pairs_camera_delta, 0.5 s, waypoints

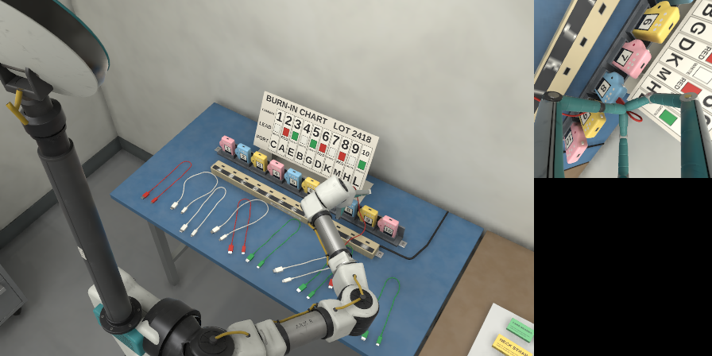R 285 64 1813, 32 8 94, 35 -93 -4, 0, tips 0 -1 163, 7 5 167, -7 5 166. Base. Camera 2300, -4 -66 -75

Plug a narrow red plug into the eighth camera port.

position x=+1 y=-1 z=-1 rotation rx=-0.4 ry=+0.0 rz=+0.2 grip=+16 thumb thumb_x=+0 thumb_y=-15 thumb_z=+4 index index_x=+6 index_y=+2 index_z=+1 middle middle_x=-6 middle_y=+2 middle_z=+1 | base forward=+0 left=+0 turn_left=+0.0
